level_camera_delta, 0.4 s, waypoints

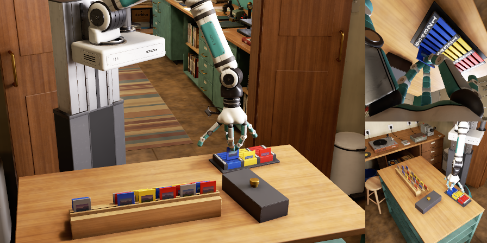R 183 767 1648, 5 99 -13, 100 -4 8, 148, tips 0 -119 127, 7 -2 145, 69 95 129, -5 9 147, -9 -3 147. Base. Camera 858, 0 38 93, 100 0 0

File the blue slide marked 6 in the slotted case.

R500511499500501499497t500500500i494502497m500500500r503495497l506503496
